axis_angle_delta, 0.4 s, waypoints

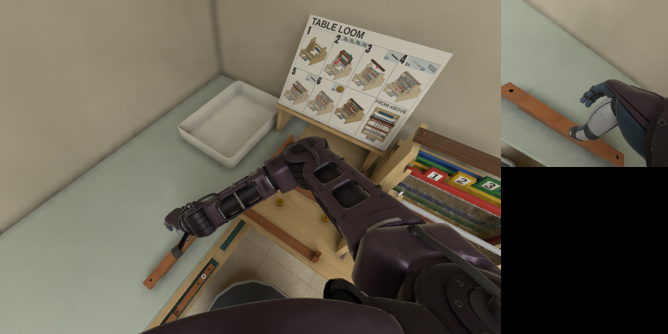R 347 160 857, -12 12 -99, 72 70 0, 47, tips 13 9 105, 20 68 106, 6 69 105, -8 34 55, -18 33 50. Base. Head -10 56. Camera 121 -14 1486, 55 -10 -83, -17 -99 0

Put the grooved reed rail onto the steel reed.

position: 0.0 -0.1 -5.0; rotation: 0.43 -0.89 -0.14 0.1; gripper: 4.7; thumb: 0.0 0.0 0.0; index: 0.0 0.0 0.0; ring: 0.0 0.0 -0.1; little: 0.0 0.0 0.0
base: 0.0 0.0 0.0
